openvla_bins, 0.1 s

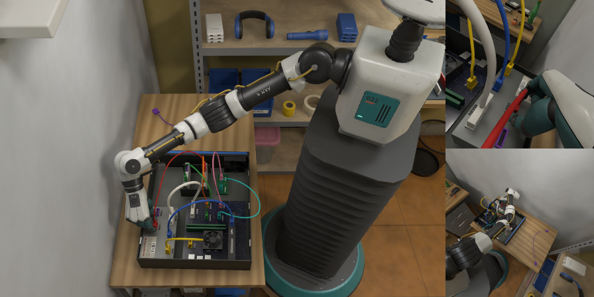R -224 243 1214, 26 64 73, 3 74 -67, 9, tips 16 31 124, 16 66 126, 6 45 63, -11 43 56, -22 42 51. Base. Camera 1215, 0 -59 -81

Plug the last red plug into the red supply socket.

128 128 128 128 128 128 39 128 126 128 128 130 128 128 128 128 128 128 128 128 128 128 128 128 128
